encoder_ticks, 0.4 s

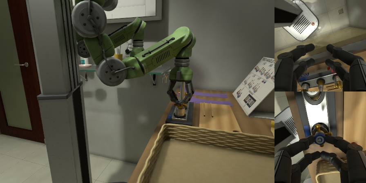R joints -14 -9 18 108 111 159 156, 392 -118 115, 0 1 -100, 86 -52 -1, 19, tips 18 -18 146, 18 17 146, -18 6 142, -18 -6 142. L joints -10 -59 55 122 73 -163 -52, 243 170 191, 0 0 -100, 70 71 0, 24, tips 18 20 147, 18 -20 147, -18 -20 147, -18 20 147. Torso joints 843. Base. Camera 155 -793 345, 8 96 -26, 100 -9 -1
1889,1942,2249,3279,3311,3854,3822,19,18,-18,146,18,17,146,-18,6,142,-18,-6,142,1937,1373,2672,3438,2878,197,1456,24,18,20,147,18,-20,147,-18,-20,147,-18,20,147,843,0,0,2048

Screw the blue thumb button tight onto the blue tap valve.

1889,1936,2262,3269,3316,3842,3752,6,18,-17,145,18,16,145,-18,6,142,-18,-7,142,1936,1373,2673,3438,2878,197,1457,24,18,20,147,18,-20,147,-18,-20,147,-18,20,147,843,0,0,2048
